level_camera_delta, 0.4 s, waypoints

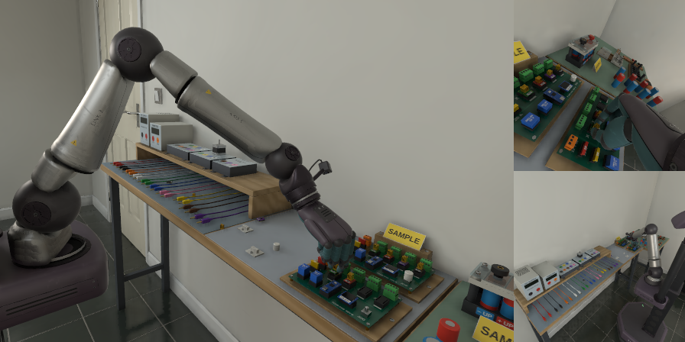R 179 331 566, 15 99 8, 65 -4 -76, 0, tips 16 37 124, 16 56 125, 6 45 63, -10 43 56, -22 41 51. Base. Camera 375, 1 24 97, 100 -6 0

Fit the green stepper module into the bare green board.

R499512500500500501500t500512496i502488496m500500500r500500500l500500500 B500500500
